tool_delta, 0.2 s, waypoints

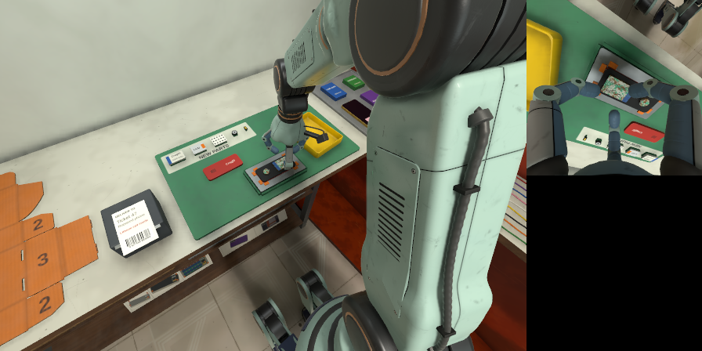R 64 526 452, 0 100 0, -84 0 -53, 44, tips 0 -30 133, 26 15 132, -26 15 132. Base. Camera 1384, 0 81 59, 100 0 0

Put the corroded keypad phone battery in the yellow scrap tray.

R500500510500500500501t500500500i500500500m500500500 B500500500
